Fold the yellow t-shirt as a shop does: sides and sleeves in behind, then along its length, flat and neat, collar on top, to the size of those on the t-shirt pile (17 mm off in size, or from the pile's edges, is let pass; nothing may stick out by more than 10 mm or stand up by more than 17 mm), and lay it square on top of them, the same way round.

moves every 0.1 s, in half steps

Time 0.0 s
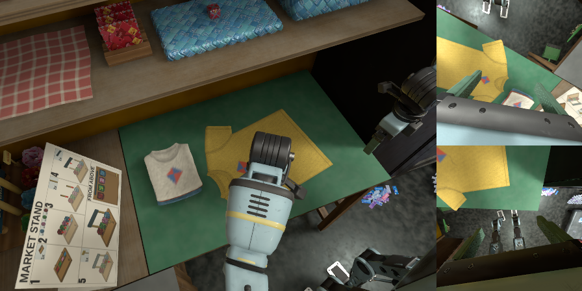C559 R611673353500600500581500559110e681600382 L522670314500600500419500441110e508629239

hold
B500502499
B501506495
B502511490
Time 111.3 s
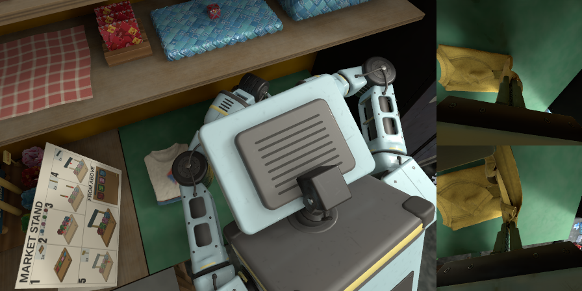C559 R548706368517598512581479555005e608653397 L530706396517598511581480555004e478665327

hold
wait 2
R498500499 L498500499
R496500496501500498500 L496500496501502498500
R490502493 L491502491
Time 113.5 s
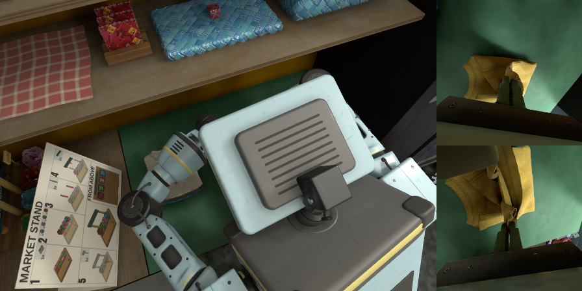C559 R522722349532592522577462551005e564653386 L504721377532592521577462552004e441681305

R476534481502500496500 L476532481503500495500
R478534482502500496500 L476534481502500496500
R479536485504500497500 L478536482502500496500
R480536486504500497500 L481538484504500496500
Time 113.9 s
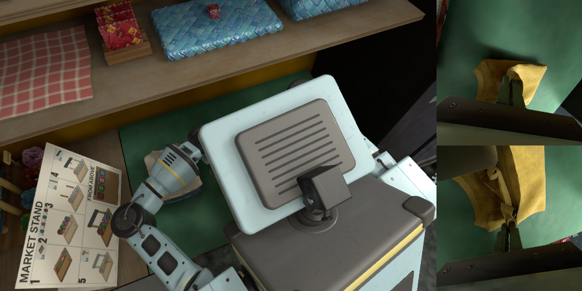C559 R517730346534591523576458550005e556658382 L500729373534591523575459551004e435686299

R482536487502500496500 L482536487504500496500
R485534490502500496500 L485532490502500496500
R487528494502500496500 L490530493502500496500
R491522496 L491524496
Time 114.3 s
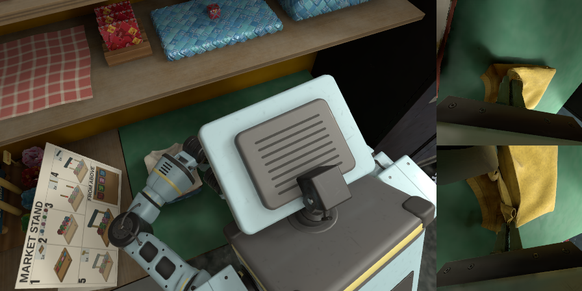C559 R514736344537590524574456550005e550663379 L497736371537590525574456550004e433691293

R496518496501498498500 L493518496501500498500
R497512496e489498490 L496512498
R496508498e494500495 L498508499
Re498502499 L498504499
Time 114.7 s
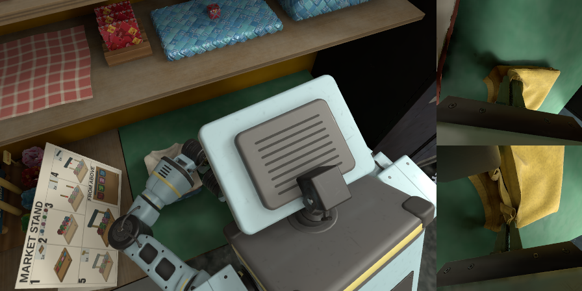C559 R513739343537589525574455550005e548664377 L496738370537589525574455550004e432693292

hold
hold
hold
R500500500501502498500
R500500500501502498512 L500500500501500498513
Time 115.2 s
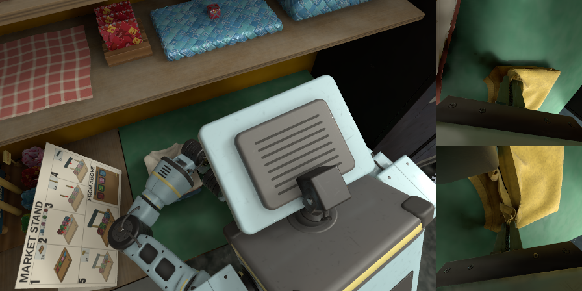C559 R513739343538589525574455550005e548664377 L496738370537589525574455550004e432693292

hold
hold
hold
hold
R498500499 L498500499
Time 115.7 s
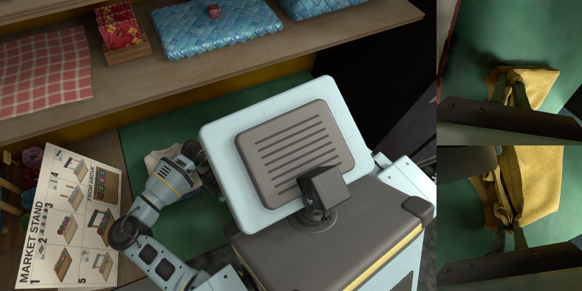C559 R513739343538589525574454550017e548664377 L496738370538589525574454550017e432694292

R497500496 L496500498
R494500495 L494498495
R490496493 L490496493
R488492492499500502500 L488492492499500502500
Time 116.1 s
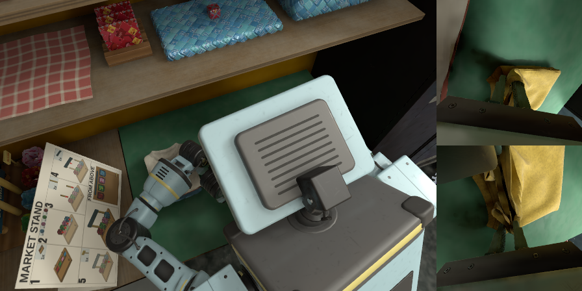C559 R511738342538589525574455550017e547664376 L494738369538589525574455550017e431693290

R488488492497498505500 L488486492497500505500
R489482495496498509500 L492480494496500509500
R493476496494500513500 L494476495492500512500
R498474499491500513500 L498474499489500513500
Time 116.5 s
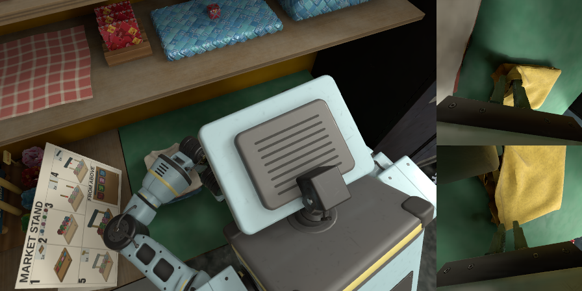C559 R509734341531593522577462552017e548662377 L492733368531593521577462552017e431689292

R502474501489500513500 L501476503489500513500
R505476503488500514500 L505476503490500515500e517462533
R509476504489500517500 L508476506489500517500
R510482507489500517500 L512480508489500517500
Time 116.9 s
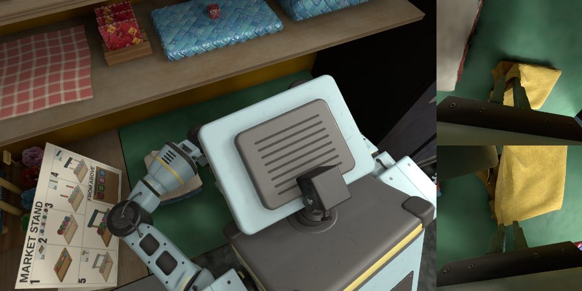C559 R510729341520597514580476554017e556660383 L493728369520597514580476554017e435682299

R512488508489500517500 L513488506487502516500
R515492510490500515500 L513492509487500516500
R517492511488500514500 L516492513490500515500
R519494512488500514500 L518492513491500513500
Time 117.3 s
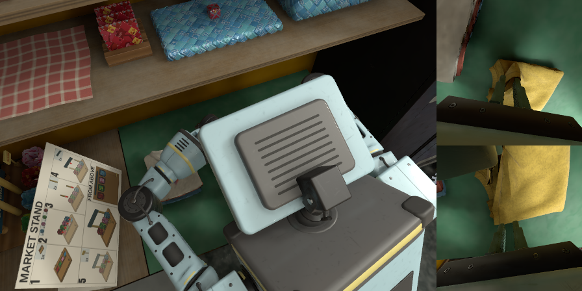C559 R514727344508600505582490556017e567660389 L497726371509599505582490556017e442677307

R519496512491500513500 L521496513491500513500
R517498511493500510500e541496516 L519498512493500510500
R515500510495500506500e534496512 L513498509496500509500
R510500507497500505500e526506511 L508500506497500505500
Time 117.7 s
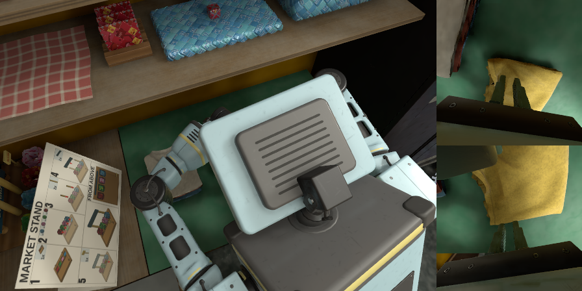C559 R517726346501600501583499556017e577660394 L500725373501600501583499556017e449674313

R504500504e516506508 L507500504498500504500
R504500502e507502504
Re502500501
hold
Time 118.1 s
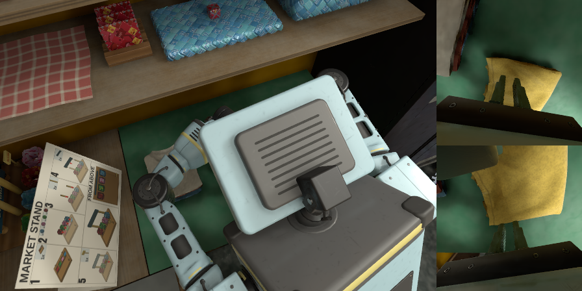C559 R518726346500600500583500556017e579661394 L501725373500600500583500556017e451674315

L500504500
hold
hold
B500500495
